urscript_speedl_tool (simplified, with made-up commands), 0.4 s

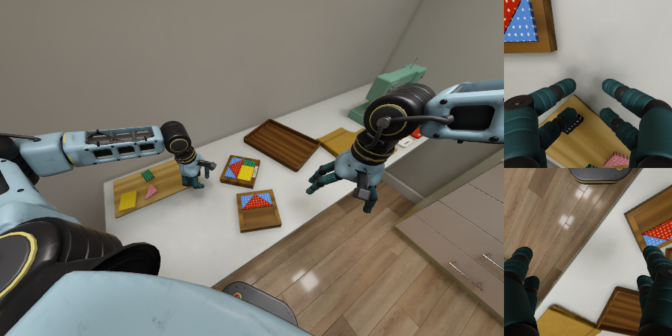R 214 356 220, 0 100 0, -92 0 38, 112, tips 19 -66 131, 19 66 131, -19 66 131, -19 -66 131. L -195 511 375, 4 99 11, -27 11 -96, 26, tips 19 22 130, 19 -20 130, -19 -21 130, -19 22 130. Base. Camera 602, 0 76 64, 100 0 0

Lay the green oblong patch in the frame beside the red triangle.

right: speedl(in_tool([0.000, 0.000, 0.000, 0.00, 0.00, 0.00]), a=5)
right: rq_move(0)
right: set_thumb([0.000, 0.000, 0.000])
right: set_index([0.000, 0.000, 0.000])
right: set_middle([0.000, 0.000, 0.000])
right: set_ring([0.000, 0.000, 0.000])
left: speedl(in_tool([-0.280, 0.004, 0.000, -0.11, 0.04, 0.53]), a=5)
left: rq_move(182)
left: set_thumb([0.000, 0.000, 0.000])
left: set_index([0.000, 0.000, 0.000])
left: set_middle([0.000, 0.000, 0.000])
left: set_ring([0.000, 0.000, 0.000])
set_base([0.000, 0.000, 0.000])
